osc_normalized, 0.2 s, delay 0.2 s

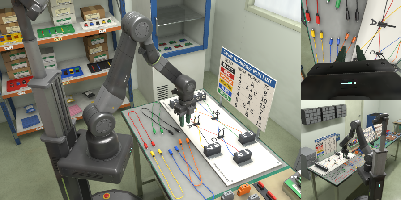R 419 221 134, 1 -1 -100, 63 78 -1, 32. Base. Camera 517 -916 1054, -19 80 -56, 98 21 -4

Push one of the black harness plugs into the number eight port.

[-0.087, 0.150, -0.169, 0.002, -0.002, 0.011, 0.42, 0.000, 0.000, 0.000]
